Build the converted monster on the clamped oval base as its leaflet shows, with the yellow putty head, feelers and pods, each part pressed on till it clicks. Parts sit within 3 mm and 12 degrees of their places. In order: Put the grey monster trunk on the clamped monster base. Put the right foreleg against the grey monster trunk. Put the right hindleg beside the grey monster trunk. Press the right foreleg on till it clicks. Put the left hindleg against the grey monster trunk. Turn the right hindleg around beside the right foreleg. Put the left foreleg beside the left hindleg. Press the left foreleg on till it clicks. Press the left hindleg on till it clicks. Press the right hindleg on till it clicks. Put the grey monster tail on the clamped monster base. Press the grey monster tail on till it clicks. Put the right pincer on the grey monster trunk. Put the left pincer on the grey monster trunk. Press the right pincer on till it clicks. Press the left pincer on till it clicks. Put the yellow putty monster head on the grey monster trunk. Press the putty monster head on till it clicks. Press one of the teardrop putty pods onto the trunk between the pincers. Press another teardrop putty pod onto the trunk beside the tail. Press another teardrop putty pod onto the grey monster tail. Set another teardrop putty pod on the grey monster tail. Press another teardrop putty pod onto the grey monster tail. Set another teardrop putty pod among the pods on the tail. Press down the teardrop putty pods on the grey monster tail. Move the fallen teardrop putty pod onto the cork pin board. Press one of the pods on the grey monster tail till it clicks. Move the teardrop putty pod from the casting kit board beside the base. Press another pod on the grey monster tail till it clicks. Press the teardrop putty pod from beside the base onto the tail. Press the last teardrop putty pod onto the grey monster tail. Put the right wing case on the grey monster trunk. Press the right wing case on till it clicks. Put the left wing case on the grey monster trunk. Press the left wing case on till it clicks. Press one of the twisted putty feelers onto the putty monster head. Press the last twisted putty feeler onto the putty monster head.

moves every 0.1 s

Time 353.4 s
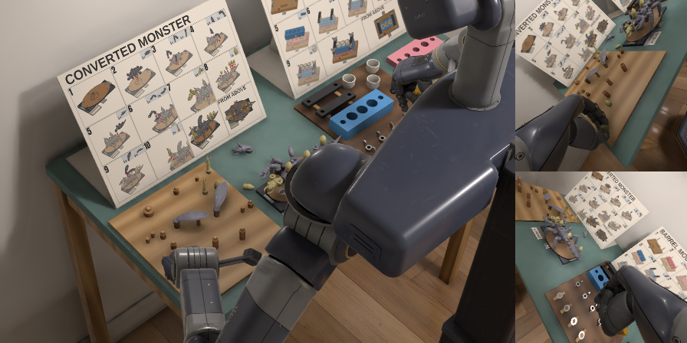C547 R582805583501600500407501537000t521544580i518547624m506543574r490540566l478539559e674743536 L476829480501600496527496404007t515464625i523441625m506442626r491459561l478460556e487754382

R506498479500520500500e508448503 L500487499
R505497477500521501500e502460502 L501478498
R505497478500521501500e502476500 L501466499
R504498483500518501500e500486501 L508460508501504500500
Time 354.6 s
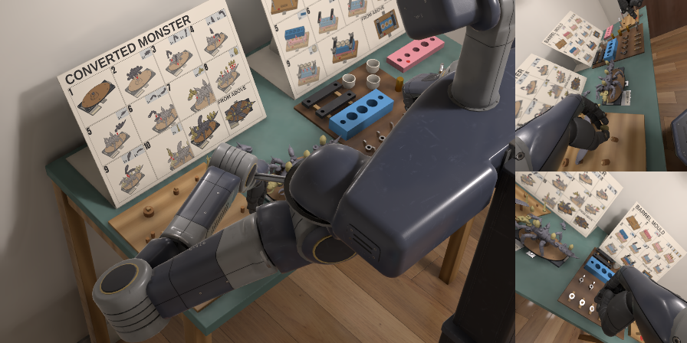C547 R585803570500600500433500574000t521544580i518547624m506543574r490540566l478539559e676724537 L504808519500600497476497403007t515464625i524441625m506442626r490459561l479460555e460753426

L542499552502520500500r500500499l500500499e498499575
L541499552501521500500
L540499552501521500500r500500499
L540499552502520500500
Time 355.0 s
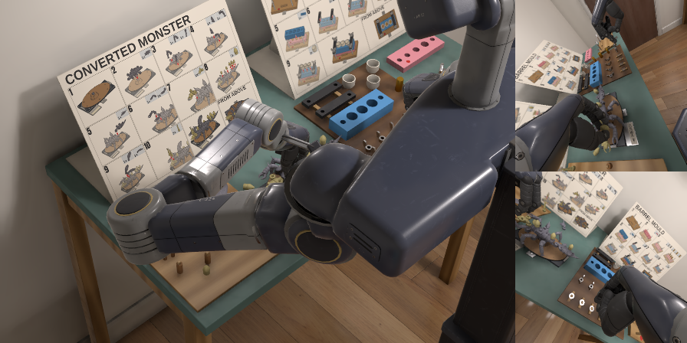C547 R585803570500600500433500574000t521544580i518547624m506543574r490540566l478539559e676724537 L520808539499600498451497413007t515463625i524441626m506443625r490459560l478460554e462752459

L539499552502520500500e527495563
L537499550502520500500e532494558
L534499546502518500500e536498549
L524505533502512500500e530502533
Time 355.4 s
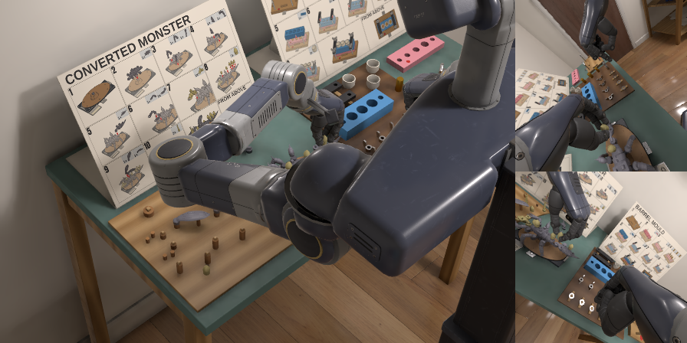C547 R585803570500600500433500574000t521544580i518547624m506543574r490540566l478539559e676724537 L539808564498600499425498434007t515463625i524441626m506443625r490458559l478460554e475751485

L511514516502506500500
L502518505502502500500
L498516501
L498511499
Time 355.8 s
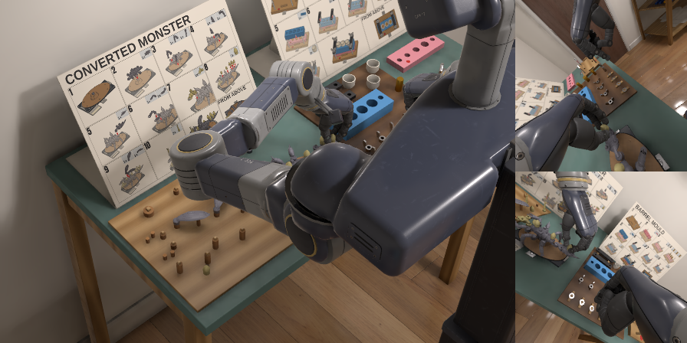C547 R585803570500600500433500574000t521544580i518547624m506543574r490540566l478539559e676724537 L543814569498600500421499438007t515463625i524441626m506443625r490458559l478460554e481754489

hold
L500500499
hold
hold
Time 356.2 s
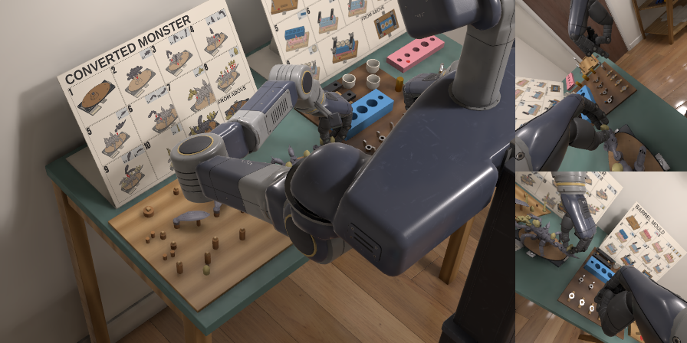C547 R585803570500600500433500574000t521544580i518547624m506543574r490540566l478539559e676724537 L542816569498600501421499438007t515463625i524441626m506443625r490458559l478460554e481755489

hold
hold
R499499498 L499499498
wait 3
L500499499499501501500
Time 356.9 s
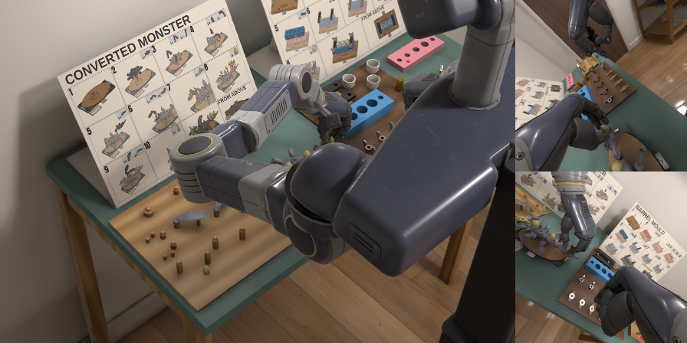C547 R585803570500600500433500574000t521544580i518547624m506543574r490540566l478539559e676724537 L542816569498600501422499438007t515463625i524441626m506443625r490458559l478460554e481755488

hold
L500500499498500501500
L500500499498499502500
L500499499499500502500
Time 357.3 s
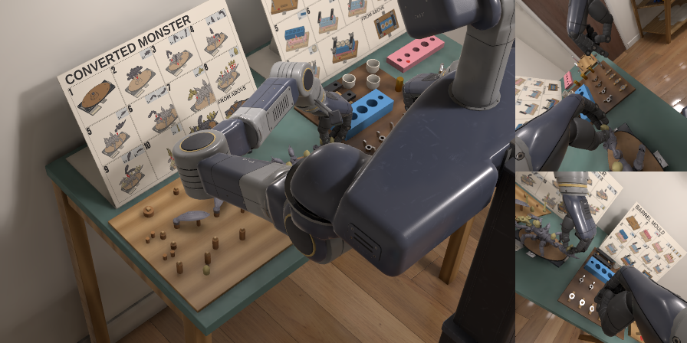C547 R585803570500600500433500574000t521544580i518547624m506543574r490540566l478539559e676724537 L542816569496600498421496438007t515463625i524441626m506443625r490458559l478460554e482754490

L500500499499500502500
L500500499498500502500
L500500499
L500500499498500501500
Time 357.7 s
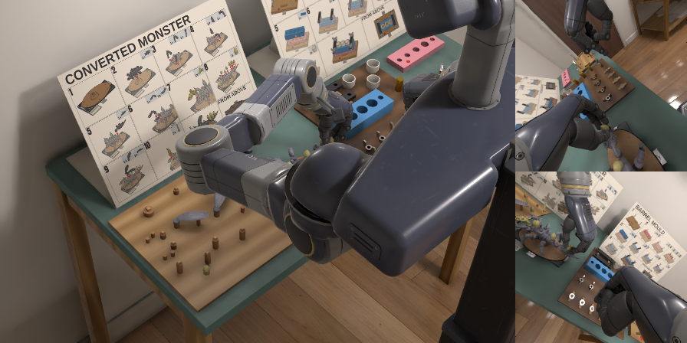C547 R585803570500600500433500574000t521544580i518547624m506543574r490540566l478539559e676724537 L542816569493600496421492439007t515463625i524441626m506443625r490458559l478460554e483753491

hold
L500499499499500501500
hold
L500501498
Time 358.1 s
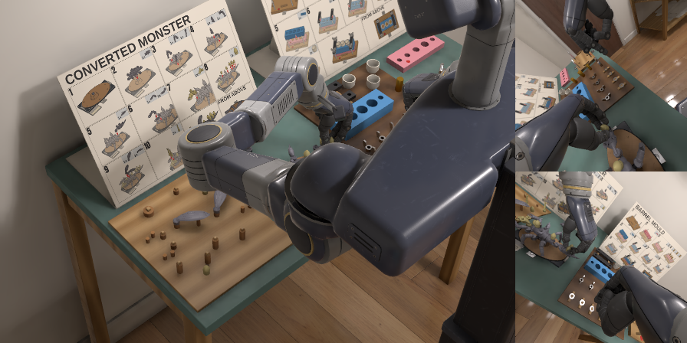C547 R585803570500600500433500574000t521544580i518547624m506543574r490540566l478539559e676724537 L542816569492599493422490439007t515463625i524441626m506443625r490458559l478460554e484752492

L500503498
L500504499
L500503499
L500503498
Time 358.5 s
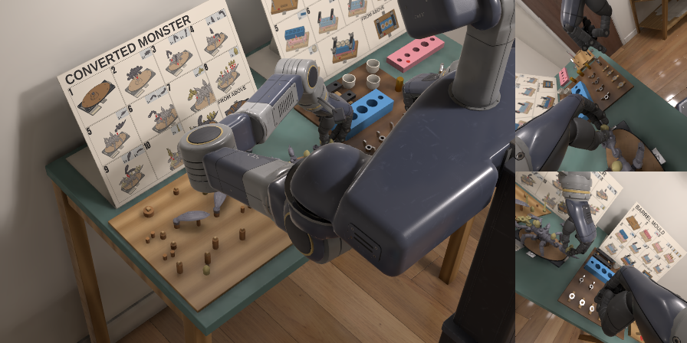C547 R585803570500600500433500574000t521544580i518547624m506543574r490540566l478539559e676724537 L542818569492599494422490439007t515463625i524441626m506443625r490458559l478460554e484753492

L500503498
hold
hold
L500502499t499491498i499504499m500505498
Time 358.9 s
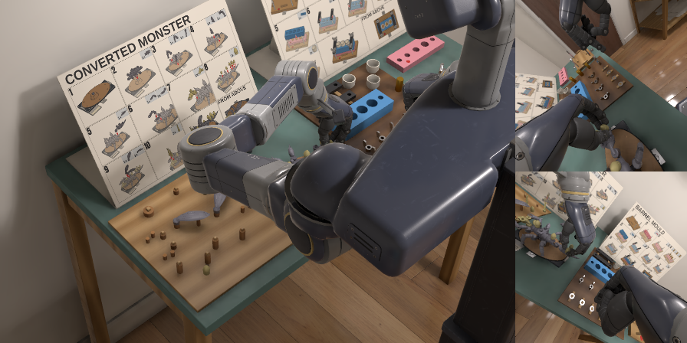C547 R585803570500600500433500574000t521544580i518547624m506543574r490540566l478539559e676724537 L542819569492599494422490439007t515463625i524441626m506443625r490458559l478460554e485753492

L500503499t500485494i499507497m500508496
L500503498t501478491i498510496m500511494r500499498l500499499
L500504498t501478491l500499498
L500505498m500510495r500499498
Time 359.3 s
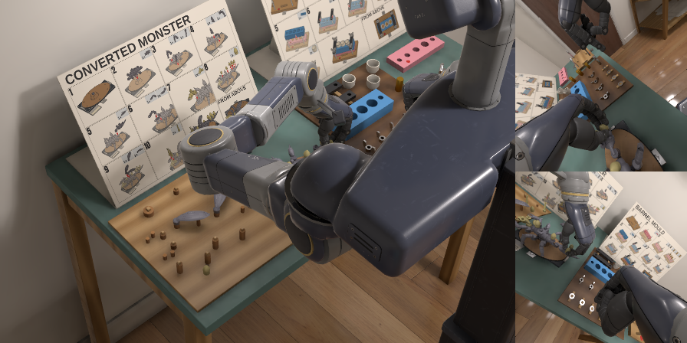C547 R585803570500600500433500574000t521544580i518547624m506543574r490540566l478539559e676724537 L542819569492600494422490439004t515462624i524443625m506444624r490458558l478459553e485754492

L500507498r499499498l500499498
L500508498e502500501
L500509498
hold
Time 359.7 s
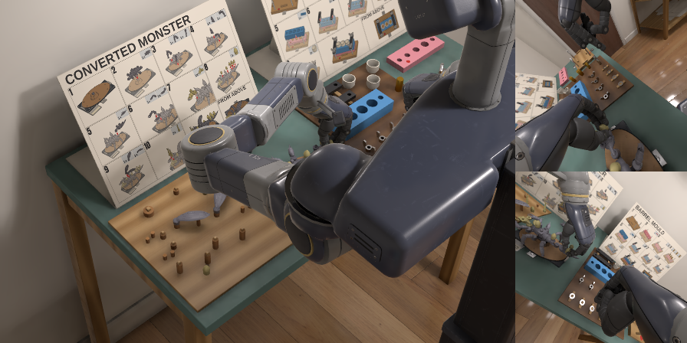C547 R585803570500600500433500574000t521544580i518547624m506543574r490540566l478539559e676724537 L542819569493600494422491439004t515462624i523444624m506445624r490457556l478458551e485753493

Lt503477491m499509497
L500505498
L500501498
L500498498
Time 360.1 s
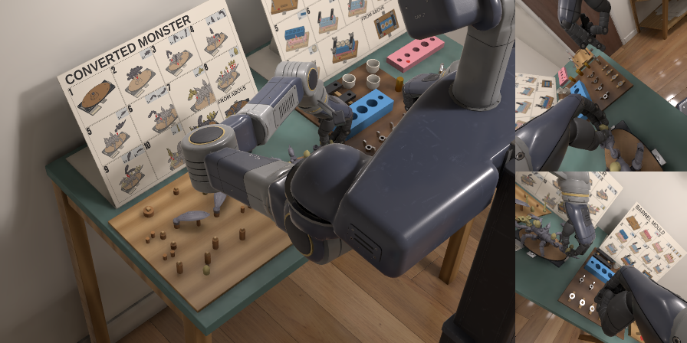C547 R585804570500600500433500574000t521544580i518547624m506543574r490540566l478539559e676724537 L542819569492599494422490439003t515462624i523444624m505445625r490457556l478458551e485753493

L500496498
L500496498
Lt501485495i499506498m500506497
hold
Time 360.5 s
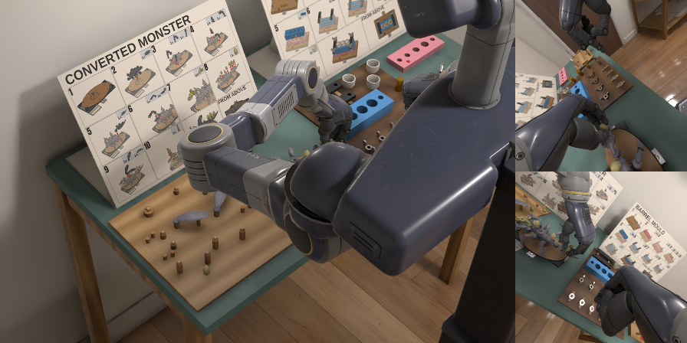C547 R585803570500600500433500574000t521544580i518547624m506543574r490540566l478539559e676724537 L542818569492599493422490439003t515461624i524443625m505444625r490457556l478458551e484753492

hold
L500500499
L500501499
hold
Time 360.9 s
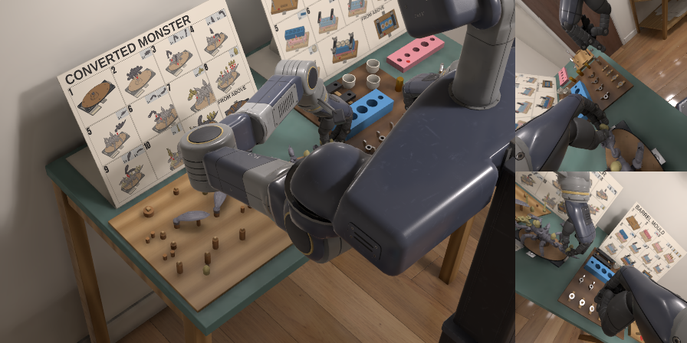C547 R585803570500600500433500574000t521544580i518547624m506543574r490540566l478539559e676724537 L542819569492599494422490439004t515462625i524442625m505444625r490457556l478458551e485753492

hold
hold
L500501499t501483494i498508497m500508496
L500502498
L500503498
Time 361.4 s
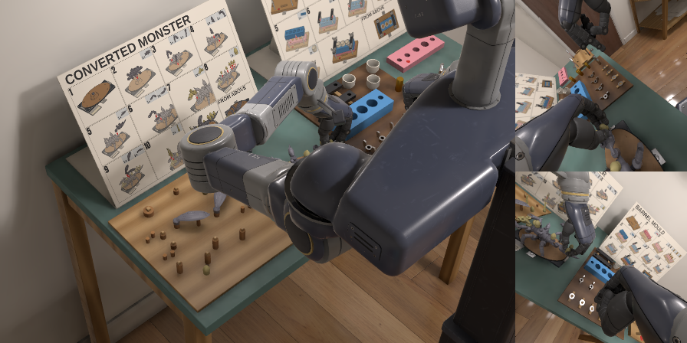C547 R585803570500600500433500574000t521544580i518547624m506543574r490540566l478539559e676724537 L542819569492599494422490439004t515462625i524443625m505444625r490457556l478458551e485753492

L500504499t502480492i498509496m500509495
L500505499t502478491i498510496m500510495
L500506498t503475489i498511496m500511495
L500508498m500510495
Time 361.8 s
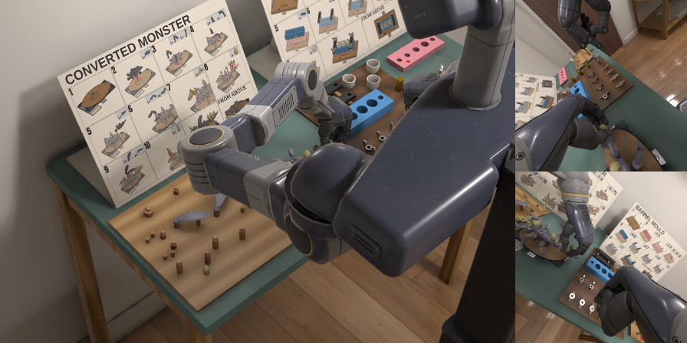C547 R585803570500600500433500574000t521544580i518547624m506543574r490540566l478539559e676724537 L542819569492600494422490439003t515462624i524444624m505445624r490457556l478458551e485754492

L500510498
L500512498i497509496
L500513498
L500514498
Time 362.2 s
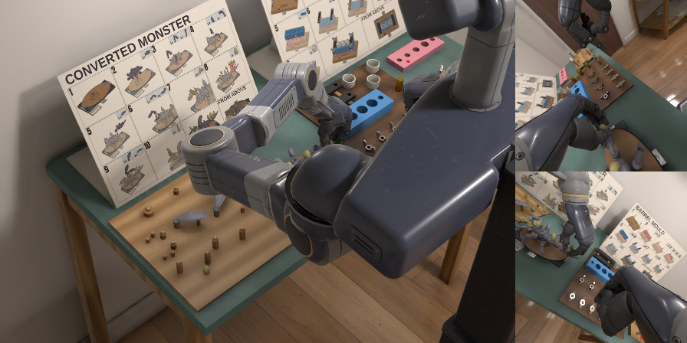C547 R585803570500600500433500574000t521544580i518547624m506543574r490540566l478539559e675724537 L542820569493600494422491438003t515462624i523443624m505445624r490457556l478458551e485754492

L500513498
L500509498
L500505498
L500501498
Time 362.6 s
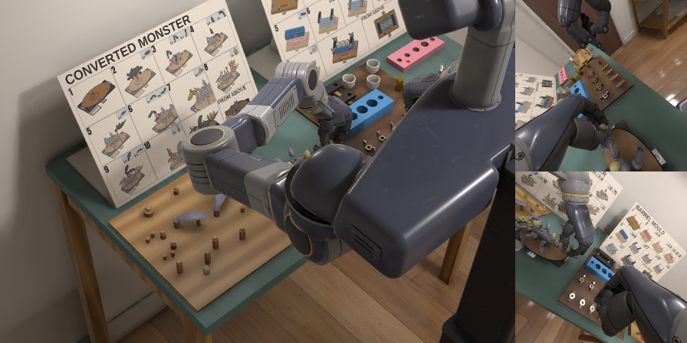C547 R585803570500600500433500574000t521544580i518547624m506543574r490540566l478539559e676724537 L542820569492599494422490439003t515462624i523443624m505445624r490457556l478458551e485754492

L500498498
hold
hold
Ri499501500 Lt502483494i499507498m500507497r500500499
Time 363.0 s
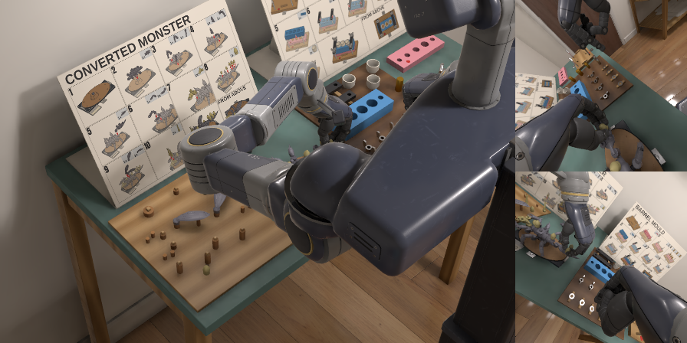C547 R585803570500600500433500574000t521544580i518547624m506543574r490540566l478539559e676724537 L542819569492599494422490439003t515461624i523443624m505445624r490457556l478458551e485754492

Rt499501508i499509503m500500504
Rt498492529i500528505m499504522
Rt495468542i502540503m498527543 L501499499i498508497
Rt495449533i504546497m500552544l501500500
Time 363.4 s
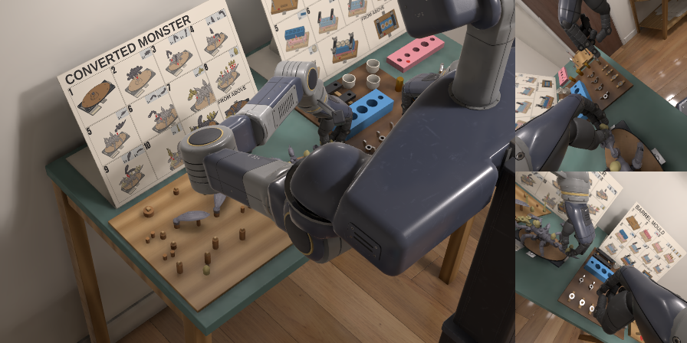C547 R585803570500600500433500574009t519536609i517573629m505548599r490540566l478539559e676724537 L542819569492599494422490439003t515462624i524442625m505445625r490457556l478458551e485754492

Rt496454515i506531496m501556527
Rt498472501i505521496m502536507
Rt499488498m501517500
Rt500496499
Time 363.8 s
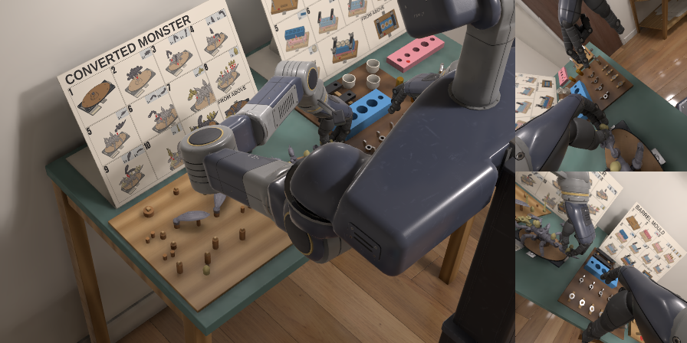C547 R585803570500600500433500574096t515489623i523604625m506603625r490540566l478539559e676724537 L542819569492599494422490439004t515462624i523442625m505445625r490457556l478458551e485754492

Rt500505501i501496500m500495500 Lt501487495i499506498m500505497
Rt500511501i500488500m500488500 Lt500495498i500502499m500502499
Rt500512501i500490500m500488500 Lt500501500i500499500m500499500
Rt500512500i500494499m500488500 Lt500502500i500498500m500498500
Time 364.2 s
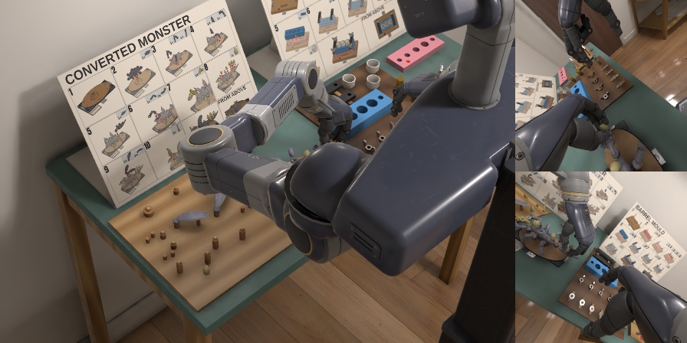C547 R585803570500600500433500574080t515498625i523592626m506595625r490540566l478539560e676724537 L542819569492599494422490439006t515463624i524442625m505444625r490457556l478458551e485754492

Rt500511500i500492499m500488500 L500499498t500502500i500497500m500497500
Rt500511500i500489500m500488500
Rt500512500i500489500m500488500
Rt500511500i500488500m500488500 Li500502500
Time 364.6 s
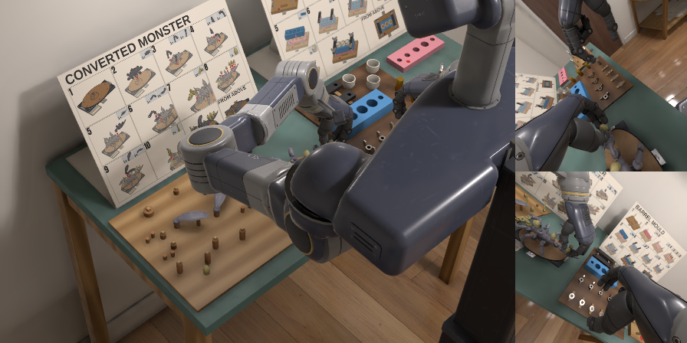C547 R585803570500600500433500574054t515512625i523582626m506580626r490540566l478539560e676724537 L542819569492599494422490439010t515464624i524439625m505441625r490457556l478458551e485754492

Rt500510500i500488500m500488500 Lt501502500
Rt500509500i500488500m500488500
Rt500510500i500488500m500494500
Rt500510500i500494500m500494500
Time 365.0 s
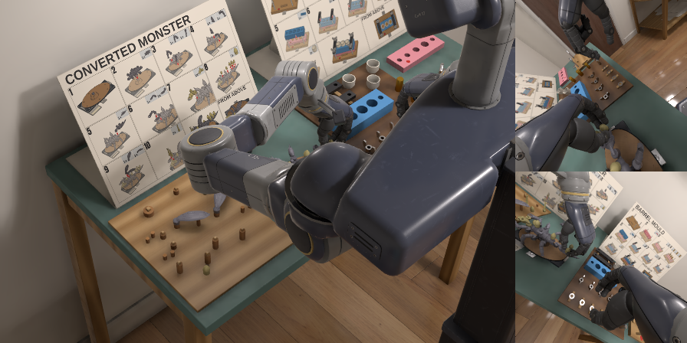C547 R585803570500600500433500574031t515522625i523569626m506567626r490540566l478539560e676724537 L542819569492599494422490439009t515465624i524441625m505441625r490457556l478458551e485754492

Rt500504500i500495500
Rt500502500i500499500m500499500
Rt501509497i500493498m500495498r500500499l501500499 Lt501502501
Rt500503500i500499500m500499500r501500500l501500500
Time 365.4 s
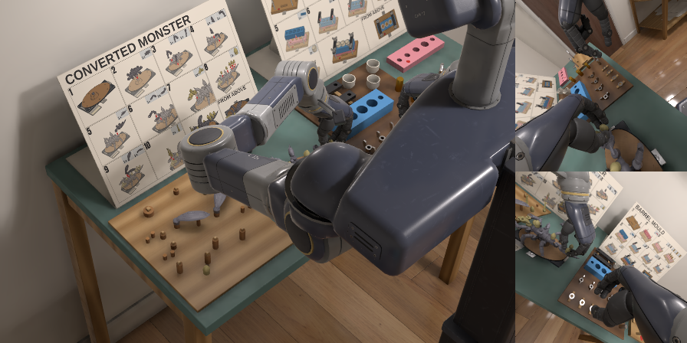C547 R585803570500600500433500574017t515531624i523562625m506563625r490540566l479539559e676724537 L542819569492599494422490439009t515465624i524441625m505441625r490457556l478458551e485754492

Rt501509498i499496499m500495499r500500499l500500499 Lt501503501i499501500
R497496497500499500500t499497501i500503501m500501501r500500501l500500501e497494506
R494493494500498500500e495487511 Le499497501
R489492491500496500500e492486516 L499497498
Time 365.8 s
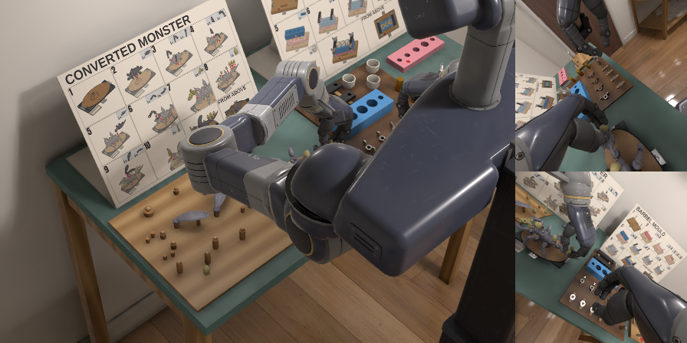C547 R584802569500600500432500573013t515533624i523562625m506561625r490540566l479539560e675721539 L542819569492599494422490439009t516465624i523441625m505441625r490457556l478458551e485753492

R485493489500494500500e490493518 L499493498t500503501
R479496484500492500500m500501500e489505521 L500486499
R473498479500489500500e486513526 L500478499t499501500
R466499475500486500500e478518535 L498468498i501499500m500499500r500502504l501502503
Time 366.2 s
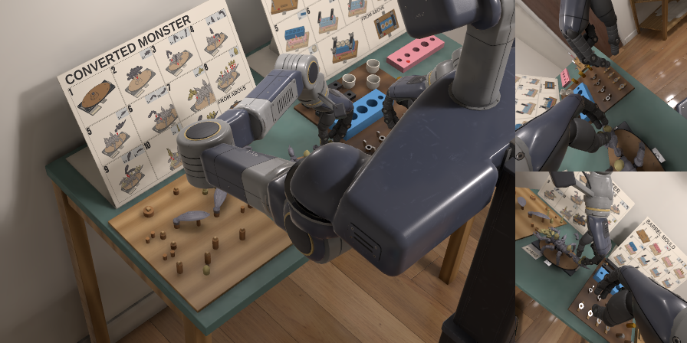C547 R575800563500600499423500564016t515531624i523563626m506562626r490540567l479539560e670722548 L542813569492599494422490439012t516468625i523442625m505441625r490457556l478458551e483750493

R461499472500485500500e470522541 L492464496500502500500m501499500r500501503l500501503
R458500469500484500500e464530541 L472474489501506499500r500502507l501502505
R457500468500483501500e457527539 L452488482501510498500i500499500r500501504l500501503
R456499468501483501500 L443496478500512497500l500500502
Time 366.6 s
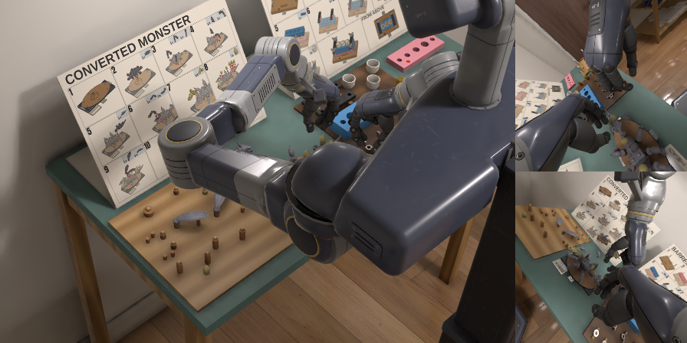C547 R557800550500600499410500543016t515531624i523563626m506563626r490540567l479539560e654734566 L530802565493600496417491445012t515467625i524440625m506440625r490460562l478460556e475746486

R456499468501483500500 L442499478500512497500t500499500r500500502l500500502
R456499467500482500500 L441500479501512497500r500500502e483505475
R456499467500482500500 L442500479501513498500r500500502e486501478
R456499467500482501500e434504518 L443499479501512498500r500500502l501500502e490500483
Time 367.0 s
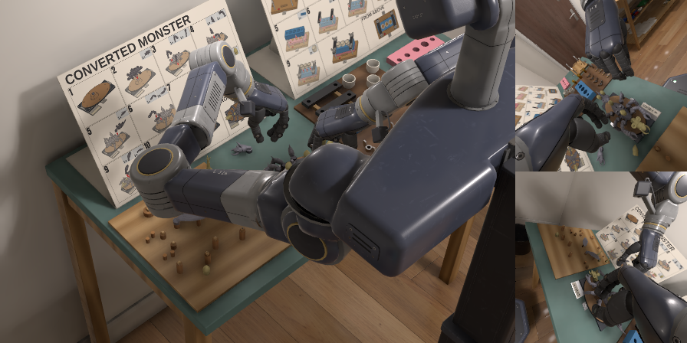C547 R538800537500600500402500518016t515531624i523563626m506563626r490540567l479539560e627740579 L505802556496600498408496462012t515467625i524440625m506440625r490460564l478460558e467749475

R455500466500482501500e435501511 L445500479501512498500r500500502e492499487
R454500466500481501500e435499505 L452500481501510498500e495497492
R453499466500481501500e437496499 L461500485501508499500
R453499466500481501500 L475505490500506500500l500501500
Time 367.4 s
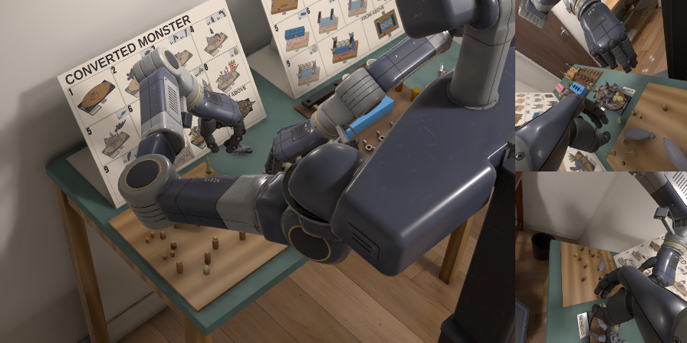C547 R518800522500600500401500490016t515531624i523563626m506563626r490540567l479539560e598740582 L484802548500600501403500476012t515466625i524440625m506440625r490460566l479460559e464748469

R453499465500481501500 L487510495
R453499466500481501500 L496507498
R453499466499481501500e447491480
R453501466499481501500
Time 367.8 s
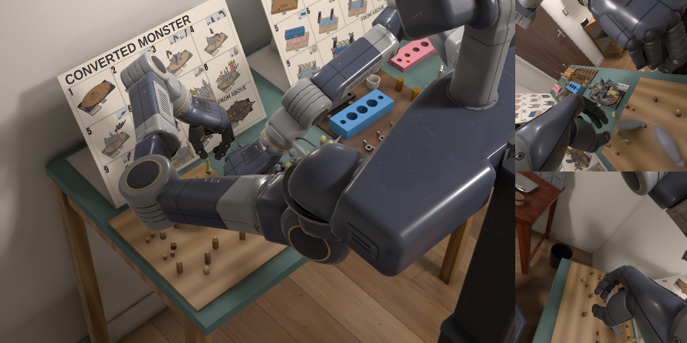C547 R497801507501600500408501462016t515531624i523563626m506563626r490540567l479539560e573737575 L480805547500600500402500479012t515466625i524440625m506440625r490460566l478461559e464749470

R454505468500482501500
R464521475500486501500 L501500499
R476537483500490501500e479523477
R489543493500495501500e491524485
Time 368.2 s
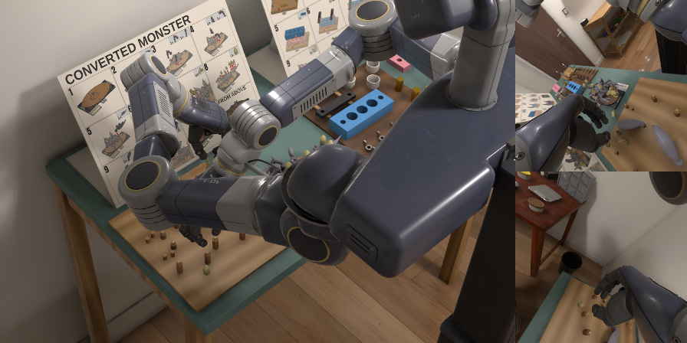C547 R481809495501600500418501442016t515531624i523563626m506563626r490540567l479539560e557742563 L480805547499600500402499478012t515466625i524440625m506440625r490460566l478461559e464749470

R498539499e499522491
R502530502e502517495
R502520501e502511497
R502510501500500501500
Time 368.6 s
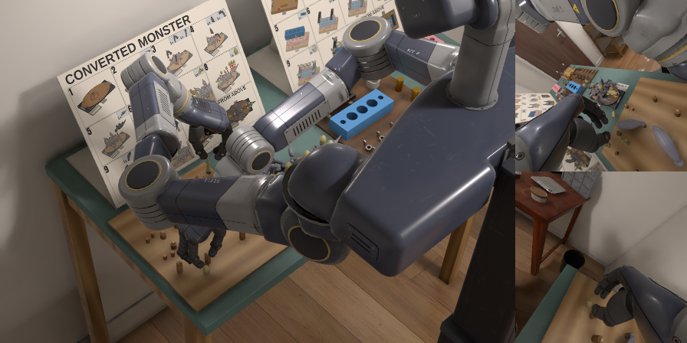C547 R480823495500600500419500441016t515531624i523563626m506563626r490540567l479539560e557749560 L480805547499600500402499478012t515466625i524440625m506440625r490460566l478461559e464749470

R501503501
hold
hold
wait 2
R502499500 L502499500
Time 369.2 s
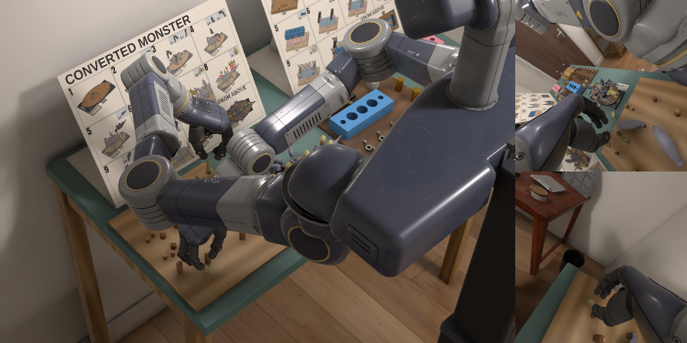C547 R480824495500600500419500441016t515531624i523563626m506563626r490540567l479539560e557749560 L480805547499600500402499478012t515466625i524440625m506440625r490460566l478461559e464749470

R503499500 L503499500
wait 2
R501499500
hold
R501502500
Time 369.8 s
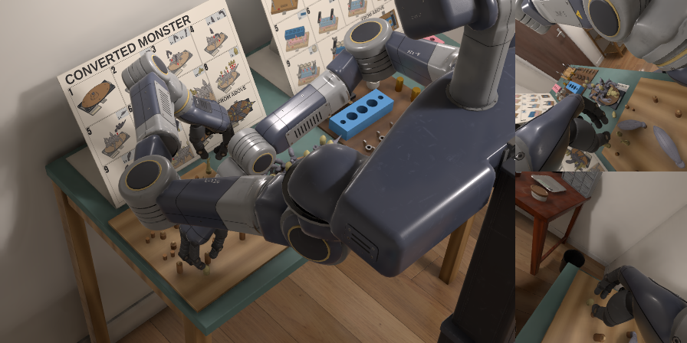C547 R480824495500600500419500441016t515531624i523563626m506563626r490540567l479539560e557749560 L481805547499600500402499478012t515466625i524440625m506440625r490460566l478461559e465749470

R502508499
R502512498
R501512498
R501510499
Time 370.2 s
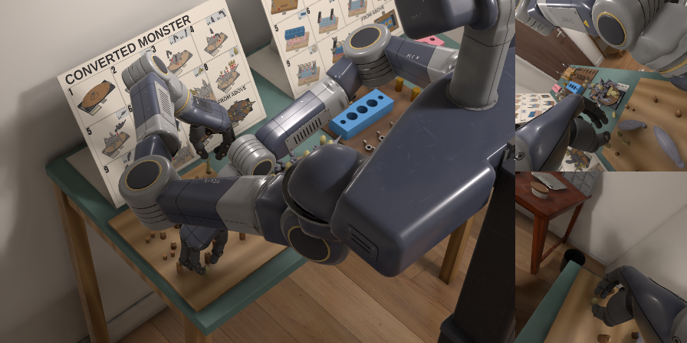C547 R480828495500600500419500441016t515531624i523563626m506563626r490540567l479539560e557752559 L481805547499600500402499478012t515466625i524440625m506440625r490460566l478461559e465749470

R502507500
R502504500
hold
R501500499
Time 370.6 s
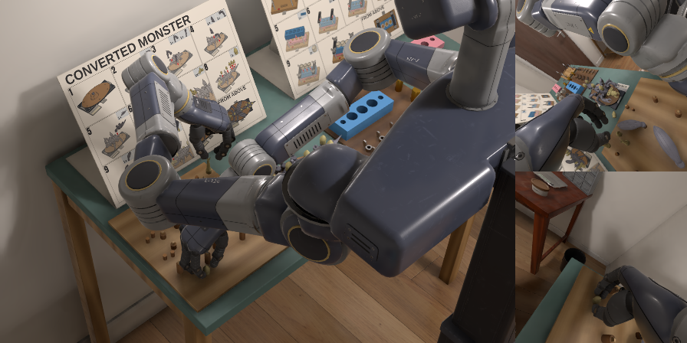C547 R480830495500600500419500441016t515531624i523563626m506563626r490540567l479539560e558754558 L481805547499600500402499478012t515466625i524440625m506440625r490460566l478461559e465749470

hold
hold
Rt500505500i500494500m500495500
hold
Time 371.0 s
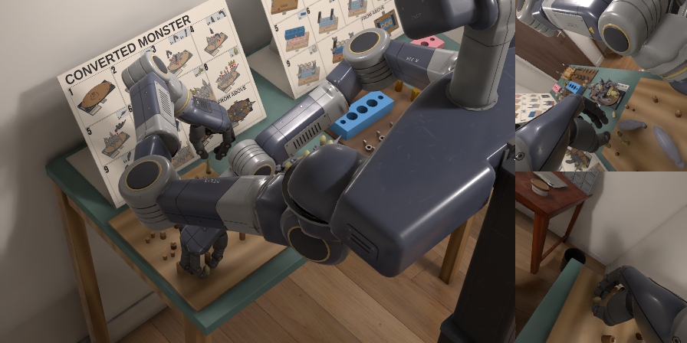C547 R480830495500600500419500441012t515533624i524560626m506560626r490540567l479539560e557754558 L481805547499600500402499478012t515466625i524440625m506440625r490460566l478461559e465749470

Rt500505500i500494500m500494500
Ri500495500m500494500
Rt500501499i500498499m500499499
Rt501506498i499496498m500498498r500500498l500500499
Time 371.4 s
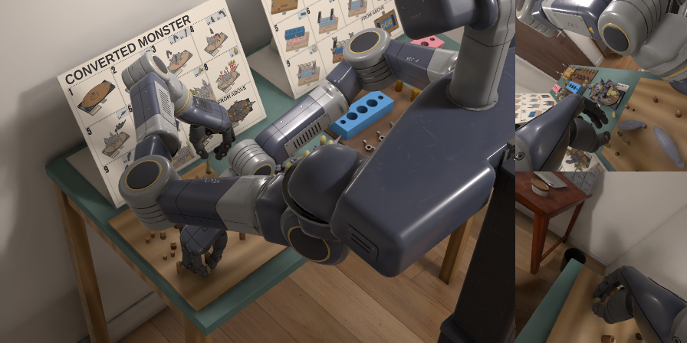C547 R480830495500600500419500441008t514534625i524556626m506557626r490540567l479539560e557753558 L481805547499600500402499478012t515466625i524440625m506440625r490460566l478461559e465749470

Rt501508497r500500497l501500497
Rt501507498
Rr500500497l501500497 L499499496500499500500
Rr500500497l500500497 L494497488500495500500
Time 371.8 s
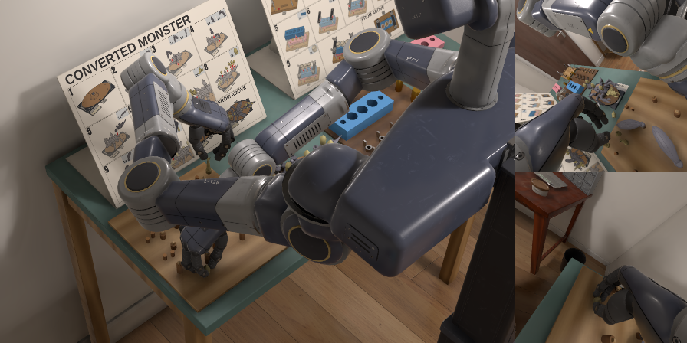C547 R480830495500600499419500441006t515535624i524557626m506557625r490540563l479539557e557754558 L480805546499600500403499477012t515466625i524440625m506440625r490460566l478461559e464749469

R501498500r500500497 L487495478500491500500
R501495499 L480493469500487500500e487503460
R501490499r500501498l500501499 L477492465500485500500e488502455
R501485499 L478493466500485500500e492503457
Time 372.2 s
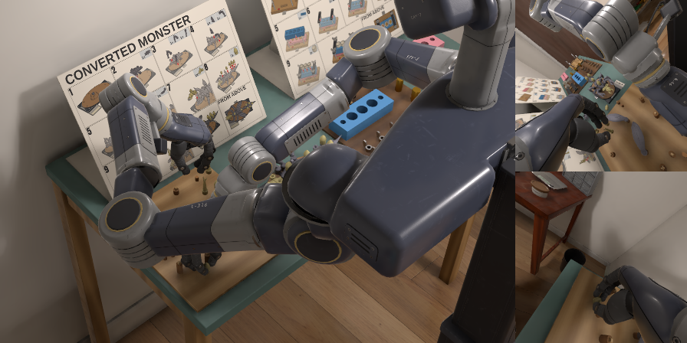C547 R480828495500600500419500441006t515535624i524557626m506557625r490541560l478540554e557752559 L471802533499600500409499458012t515466625i524440625m506440625r490460566l478461559e459751452

R501476500e499486506 L482494472500487499500e496503465
R502466500e499480508 L488496481500491499500
R507460507500503500500e505477514 L494497489499495500500
R516459519500508500500e517477522
